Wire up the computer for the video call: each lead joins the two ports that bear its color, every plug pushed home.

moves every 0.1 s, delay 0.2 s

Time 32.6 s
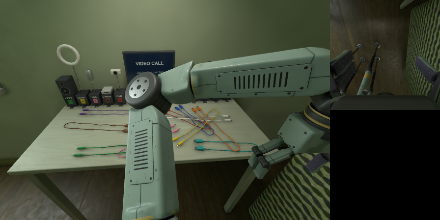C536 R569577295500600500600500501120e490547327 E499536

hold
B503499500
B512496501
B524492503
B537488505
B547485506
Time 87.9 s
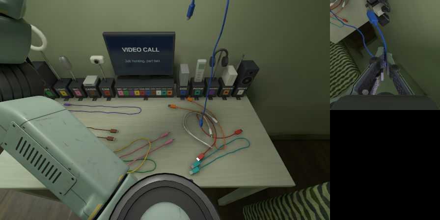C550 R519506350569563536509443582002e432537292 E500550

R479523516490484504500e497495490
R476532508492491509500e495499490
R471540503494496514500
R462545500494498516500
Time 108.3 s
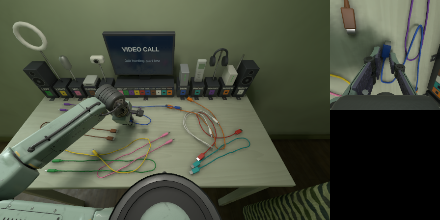C550 R459637348503595532510468594018e410581251 E500550

hold
hold
hold
hold
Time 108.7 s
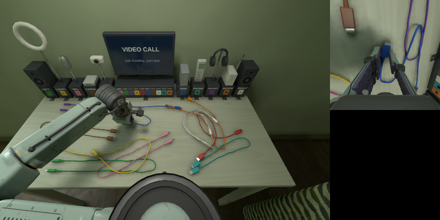C550 R459637348503595532510467594018e410581251 E500550

hold
R500500500497505501500
R500500501495510501500
R500499501494513501500
R501499501494513501500
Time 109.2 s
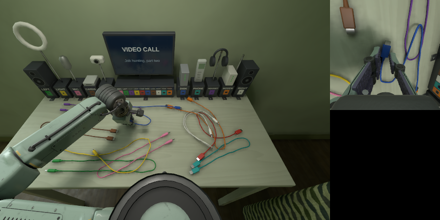C550 R459638348503595531513469594018e410580252 E500550

R501499501494513502500
R501499501494512502500
R500500500496507501500
R500500500
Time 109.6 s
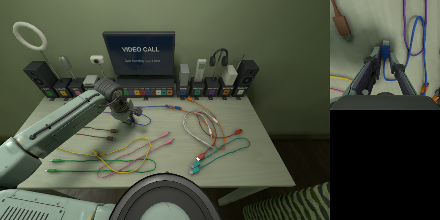C550 R459637348507597521531478592018e410578257 E500550

hold
hold
hold
R500501501497500501500
R501502501495500502492e502490513
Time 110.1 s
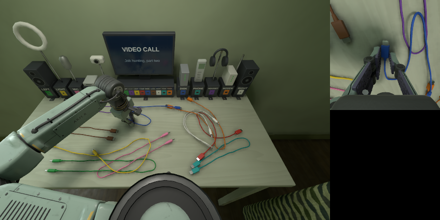C550 R459637349507598517537481591018e410577259 E500550

R501502501496500502495
R500501500
R499501499500500500493
hold
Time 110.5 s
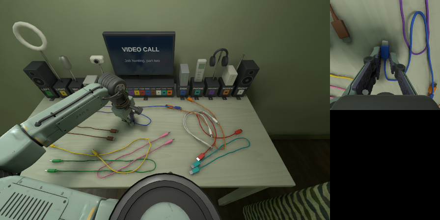C550 R460638349505599513538486592018e411575263 E500550

R500501500
hold
R500501500500500500509
R500501500500500501500
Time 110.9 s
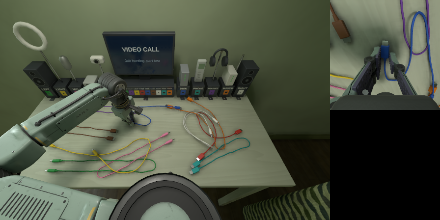C550 R459638349505599513538486592017e411575263 E500550

R501502501497500502500
R501503501495500504500
R501504501494500505500
R501504501494500505500
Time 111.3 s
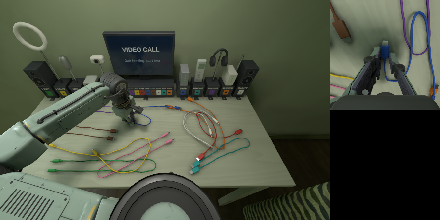C550 R460638349503599510538490592018e411574264 E500550

R500502501495500504500
R500502501497500503500
R500502500498500502490
hold
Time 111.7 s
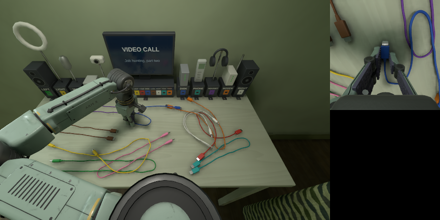C550 R460639349496600502538499592017e413571271 E500550

hold
hold
hold
hold
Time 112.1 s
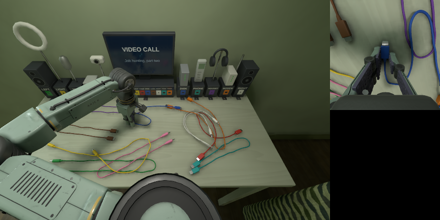C550 R460639349495600501538501592016e414571273 E500550

hold
hold
hold
R500494500501499500504
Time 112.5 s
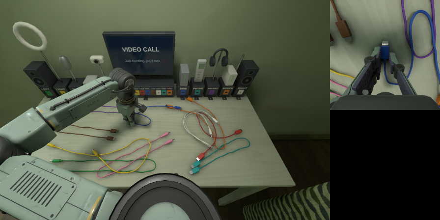C550 R460639349495600501538501592016e414571273 E500550

R501484501501501500500
R503471505500512500500
R506465510499524500500
R510471517500532500500e506487514
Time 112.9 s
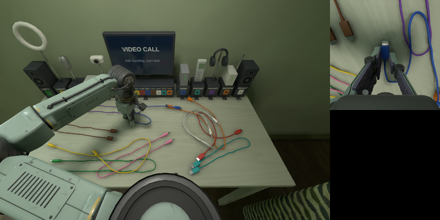C550 R460634350495600502541500591016e414569273 E500550

R513480524500537500500e509491522
R516488528500540500500e510499526
R517493530500541500500e512503529
R518497530500540500500e513504529
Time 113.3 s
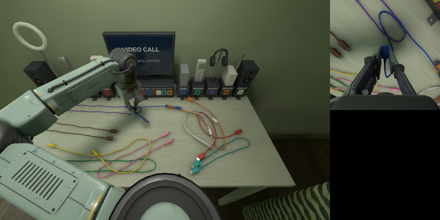C550 R465623358496600503579501562016e416565279 E500550

R519500533500539500500e516505532
R519509536501528500500e518509533
R517517536501516500500e520511533
R511520526501507500500e514510522
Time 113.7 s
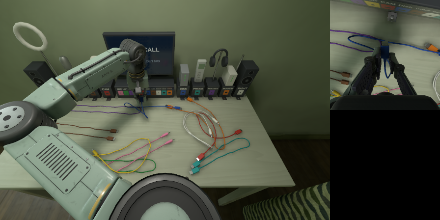C550 R472623371499600504599501510016e422566292 E500550

R503517512
R499510504501500500500
hold
hold
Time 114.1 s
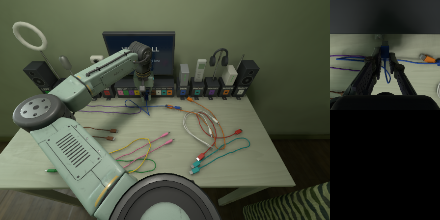C550 R476630380499600505600501500016e428570301 E500550

hold
R500500500500500500490
R501499502
R502499504
R501499505500499500500
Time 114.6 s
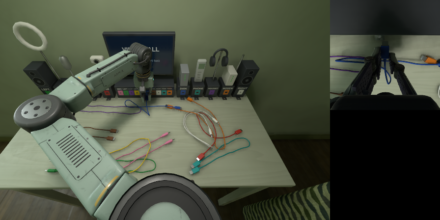C550 R476630380499600505600501501016e428571301 E500550

R501500505
R500500505
R500500505
R500500505
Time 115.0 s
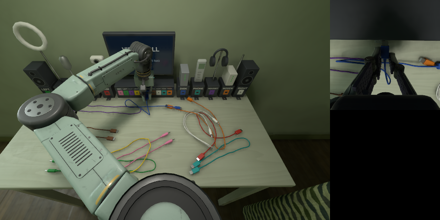C550 R477630382499600504600501501016e429571303 E500550

R500500506501500500500
R500500506
R500500506
R500500507502500500500
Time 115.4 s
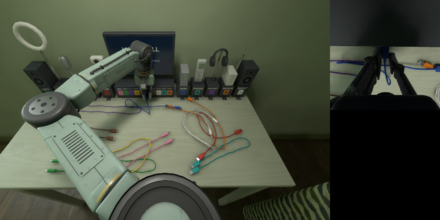C550 R477630385499600505600501501016e430571304 E500550

R500500508
R500500509
R500500510
R500500510
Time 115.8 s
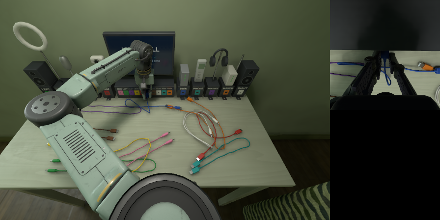C550 R476630386499600505600501501016e431571305 E500550

R500500512
R500501501500500500500
hold
hold
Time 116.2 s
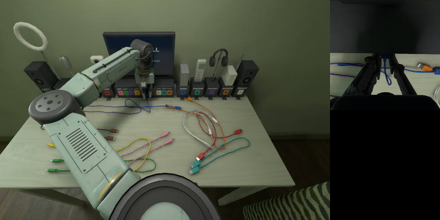C550 R476630387499600503600501502016e432572307 E500550

hold
hold
hold
R500501501500500500510
R500500500500500500506
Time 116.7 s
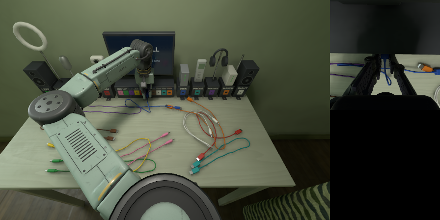C550 R476630387499600504600501502016e432572306 E500550

R500493498
R501485493500502499517
R505480483501509499500
R511481474501519500500e489490485
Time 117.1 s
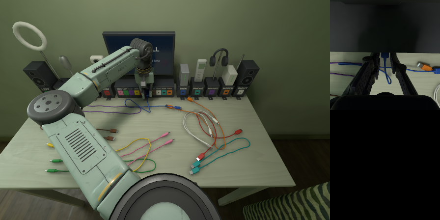C550 R476628386499600504600501501022e432571306 E500550

R521488478502530500500e493493490
R530496486502538499500e500501500
R533501493501541499500e505506507
R533501496501543499500e507508510
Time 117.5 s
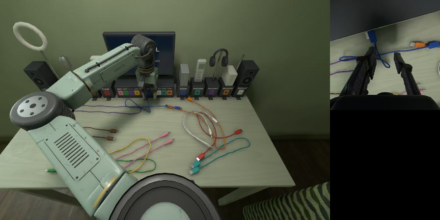C550 R483622378502600506595501469039e428568301 E500550

R531501497502542498500e508508511
R530502497502542498500e509507511
R531503497501543497500e511508513
R533502497500543497500
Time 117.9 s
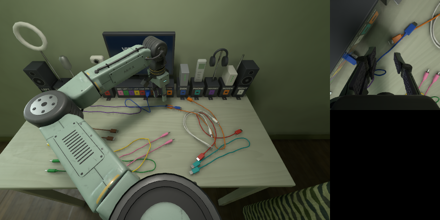C550 R497622376508600506559500419039e431571305 E500550

R534501497500539497500
R535502496500535498500
R528502497501523499500e515501514
R519501498501512499500
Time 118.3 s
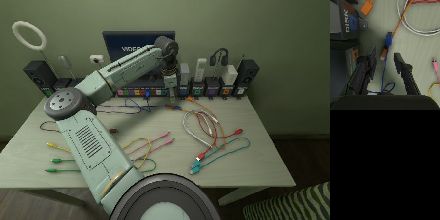C550 R511622374514599500502500400039e437574312 E500550

R510501499500505499500
hold
hold
R500499500500500500500
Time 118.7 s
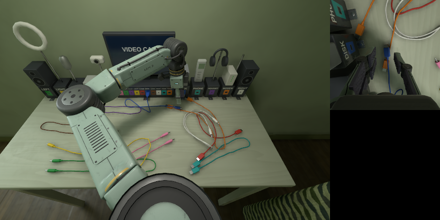C550 R518623374514599498485500401039e441575316 E500550

R500500500500500500488
R500502501499500501500
R499504502497499502500
R500506502493498503500
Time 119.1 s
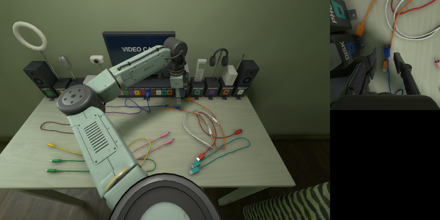C550 R518623374514599498485500401035e442575316 E500550

R500508502490497505500
R500510502489497506500
R499510501488497507500
R499510501488497507500e522497514
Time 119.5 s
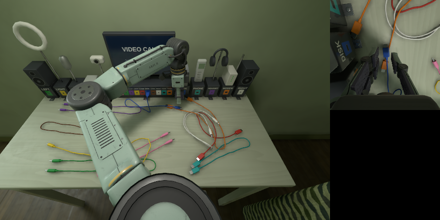C550 R518626375509599487488488401027e446575320 E500550

R499511501488497507500e521492512
R499515499492497505500e516492509
R500521498495498504500e509500505
R500522498e508507505
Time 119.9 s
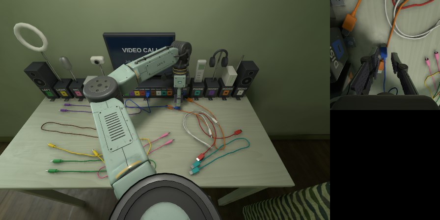C550 R518631375501596472495472404027e455575326 E500550

R500515499494500501473
R499510499
hold
hold
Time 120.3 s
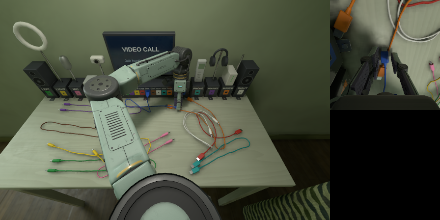C550 R518636373500596472496472404026e455574326 E500550

R500502501495500501500
hold
hold
hold
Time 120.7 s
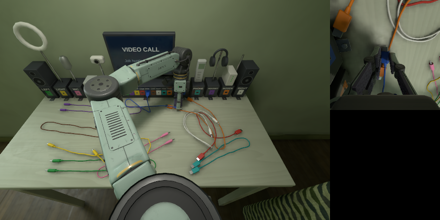C550 R517637374500596472496472404017e455574326 E500550

hold
hold
R499497500506500501504
R499492498515500500500
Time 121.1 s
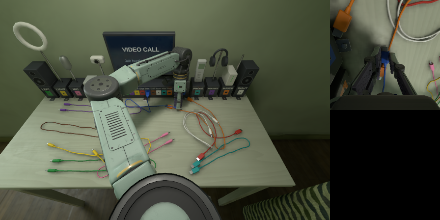C550 R517637373500596472496472404017e455574326 E500550

R501487497514501499500
R500486496509502498500e485489489
R497487492506503497500
R493487486507505496500
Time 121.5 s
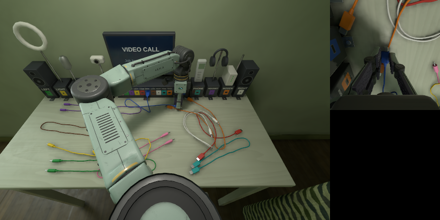C550 R517633373499599487496487401017e449572322 E500550

R489491482509506496500
R487498481510507496500
R486503480510507496500
R487506480510506496500e470507468
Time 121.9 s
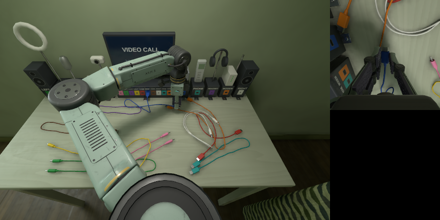C550 R514629366504600499488500401017e440569315 E500550

R489513483508505497500e477507473
R492520487505504498500
R496519493502502499500
R498513497501501500510
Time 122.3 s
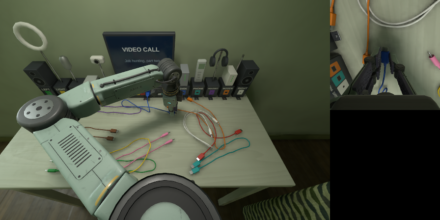C550 R509633359510599512480514403017e428572302 E500550

R500506499501500500509
R500502500
hold
R500499500499500500512
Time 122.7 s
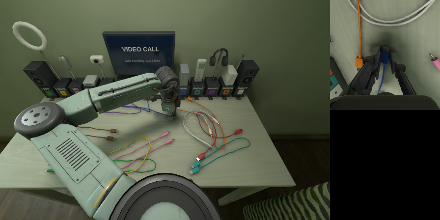C550 R508637357510598514479516404024e426575299 E500550

R500496500498500500500
R500491500497500499500
R501486500495500499500
R501481500494501499500
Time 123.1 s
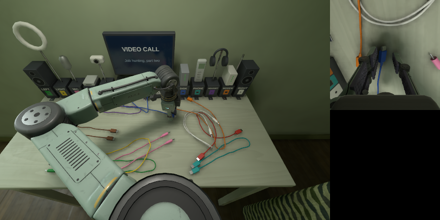C550 R508636357511599513479515403036e426575299 E500550

R502479500493501498500
R502479501492500498500e506489507
R501481502493500499500
R501485501495501499500
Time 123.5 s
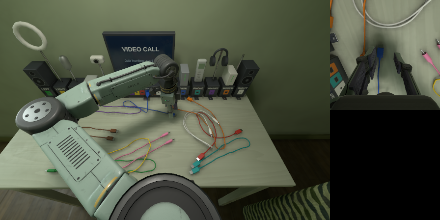C550 R509628357513599503478506403038e428573301 E500550

R501493500
hold
R500500500
hold
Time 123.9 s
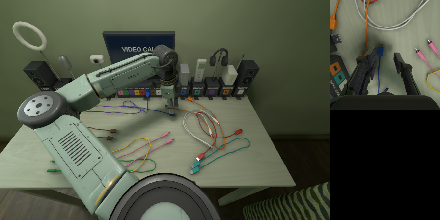C550 R509623358514599497478501403038e429570303 E500550

R500501501500500500490
R498505503499501500500
R495511506499503500500
R492521511500506500500
R491528513500508500500
R493527509500506500500e501513502
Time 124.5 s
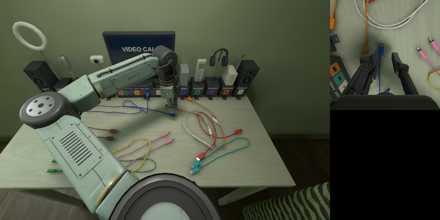C550 R508625359514599496476500403028e430571304 E500550

R497522504e500508501
R499514501
R500509500500500500472
hold
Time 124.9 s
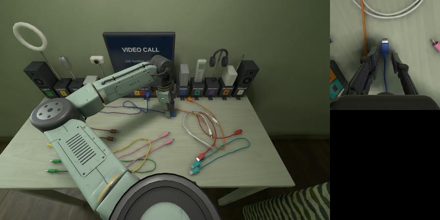C550 R505636363514599495468499405028e430577305 E500550

R500501500
hold
hold
hold
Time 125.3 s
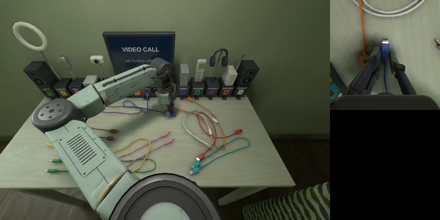C550 R505638363514599495468500405017e430578305 E500550

hold
hold
hold
hold
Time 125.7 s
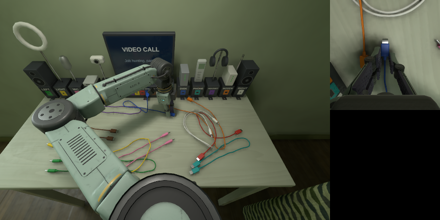C550 R505638363514599495468500405016e430578305 E500550

R500493500500500500504
R500484500500497500500
R501475501500485500500
R504473503500472500500e498482497
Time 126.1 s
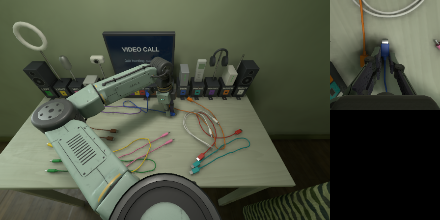C550 R505636363514599495468500405016e430578305 E500550

R507476505500463500500e500481499
R509483507500460500500e502483501
R510488508500459499500e504486503
R511491509500459499500e505487504
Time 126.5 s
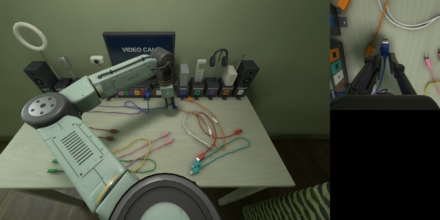C550 R507627364515599501511500401016e430572304 E500550

R512493509501458499500e509485507
R513495510501458500500e511485509
R513496510500457500500e514485512
R513497511500458499500e516486513
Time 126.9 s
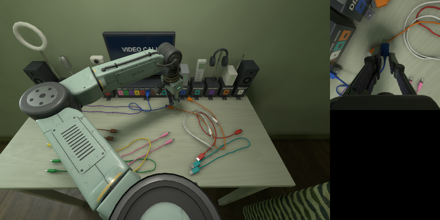C550 R512623368512599510566500425016e432565306 E500550

R515499512501458499500e519487515
R517501513501460500500e523489518
R520507518501471500500
R522515522500482500500
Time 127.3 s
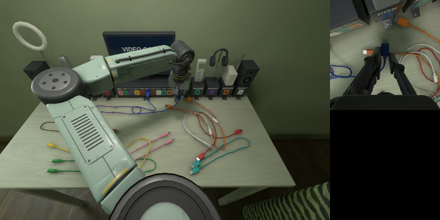C550 R518622373504599516597500477016e440559312 E500550

R515519517500491500500
R506518510
R500510503
hold
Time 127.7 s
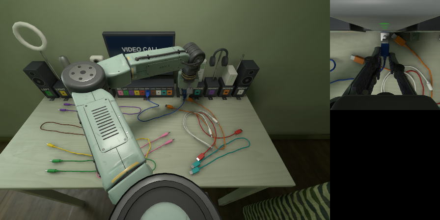C550 R525628380499599516600500501016e450560320 E500550

hold
hold
R500500501500499500490
R500500503
R500500504500499500500
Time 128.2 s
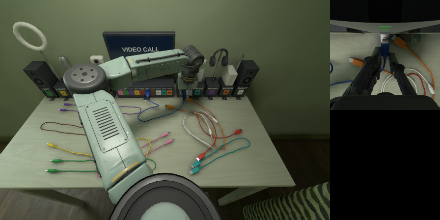C550 R525630381500599517600500501016e450562321 E500550

R500500505
R500500505
R500500505
R500500505501500500500
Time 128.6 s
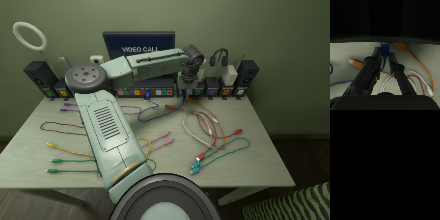C550 R525630382500599517600500502016e451562321 E500550

R500500506502499500500e501497500
R499500507503499500500e501496500
R500499508504500500500
R500499509
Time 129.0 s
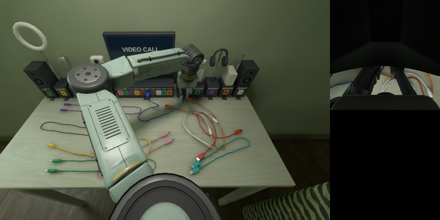C550 R525630384500599517600500502016e452562322 E500550

R500499511504500500500
R500499513
R500499513
R499499513
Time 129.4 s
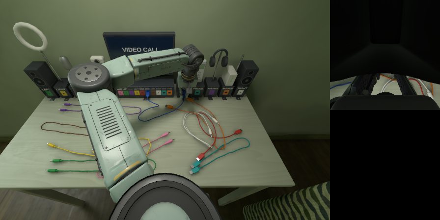C550 R525630385499598519600500502016e452562322 E500550

R500501501500500500500
hold
hold
hold
